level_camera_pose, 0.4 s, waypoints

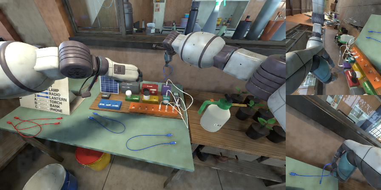R 192 363 773, 4 99 12, 35 -13 93, 0, tips 24 48 134, 28 64 136, 9 55 80. L -47 279 429, 15 69 71, -99 13 9, 12, tips 21 -35 153, 23 -81 155, 9 -54 93. Base. Camera 586, 0 66 75, 100 0 0
R548591443504599512535487593000t500500500i500500500m500500500 L488570357515569571401513509012t500500500i500500500m500500500 B500500500

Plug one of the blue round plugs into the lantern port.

R544551435505598521523478595000t501505498i501496498 Lt500501500
